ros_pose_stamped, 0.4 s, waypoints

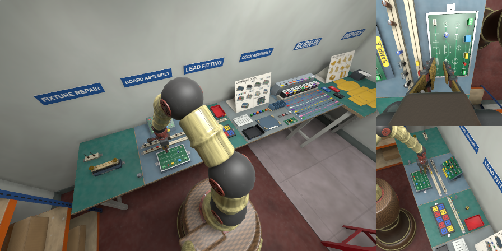R 506 115 893, -1 0 -100, -100 6 1, 20. Base. Camera 46 161 1741, 55 -27 -79, -43 -90 0
pose: {position: {x: 0.5055, y: 0.1151, z: 0.8929}, orientation: {x: 0.687, y: -0.726, z: -0.002, w: 0.005}}
gripper: {position: 0.0203}
base: {forward: 0.0000, left: 0.0000, turn_left: 0.000}

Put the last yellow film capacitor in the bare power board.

pose: {position: {x: 0.5817, y: 0.1207, z: 0.8791}, orientation: {x: 0.687, y: -0.726, z: 0.001, w: 0.003}}
base: {forward: -0.0001, left: 0.0000, turn_left: 0.000}
